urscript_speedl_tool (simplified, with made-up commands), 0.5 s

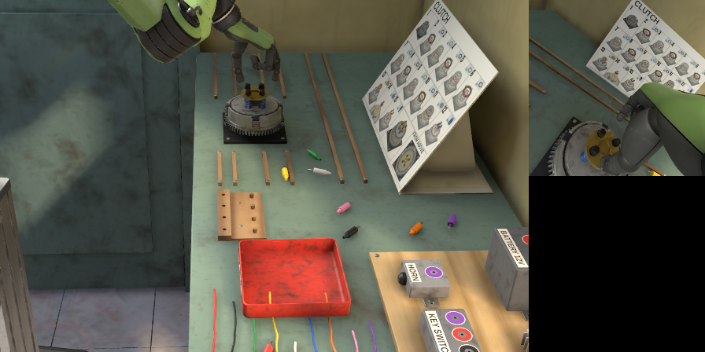R 4 684 1518, 4 100 -3, 100 -4 5, 37, tips 15 13 125, 15 86 125, 6 44 75, -10 40 66. Base. Camera 814, 2 53 85, 100 -3 0

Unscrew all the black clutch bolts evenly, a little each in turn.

speedl(in_tool([0.006, 0.006, 0.001, -0.02, -0.03, -0.12]), a=5)
rq_move(227)
set_thumb([0.000, 0.021, 0.000])
set_index([0.000, -0.029, 0.000])
set_middle([0.000, 0.000, 0.000])
set_ring([0.000, 0.000, 0.000])
set_base([0.000, 0.000, 0.000])
